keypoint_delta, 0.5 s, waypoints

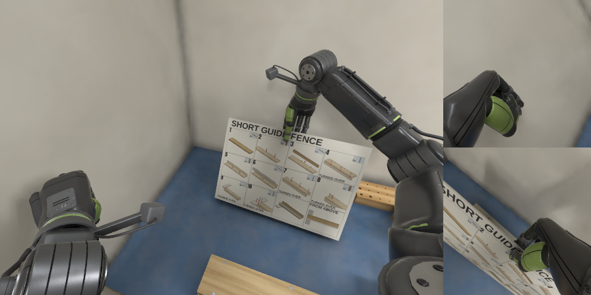R 200 378 519, -17 91 -38, 22 41 88, 0, tips 16 40 123, 21 52 126, 5 50 124, -11 48 121, -27 47 108. L -256 331 250, -32 82 47, 47 57 -67, 0, tips 21 -44 80, 17 -48 124, 6 -44 75, -10 -40 66, -22 -38 59. Base. Camera 1448, 0 63 78, 100 0 0

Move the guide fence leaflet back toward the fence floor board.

R501523501489491487491497493t506550462i495460473m500490494r500494496l499500500 L500500500499500500499500500t500500500i499500500m500501500r500500500l501500501 B500500500
